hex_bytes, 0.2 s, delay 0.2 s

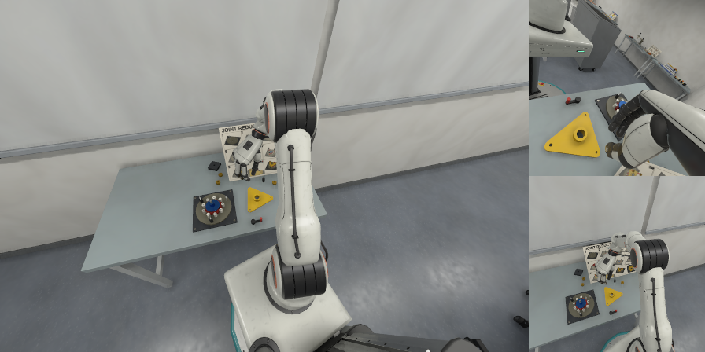R -72 670 562, -2 100 -5, -71 -5 -70, 22, tips 22 45 177, 34 87 178, 9 88 178, -14 57 94, -30 56 84. Camera 804, 0 77 64, 100 0 0

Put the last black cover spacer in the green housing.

80266190B7DA7DE76AD7A800800800800800800800800800800800800800800800
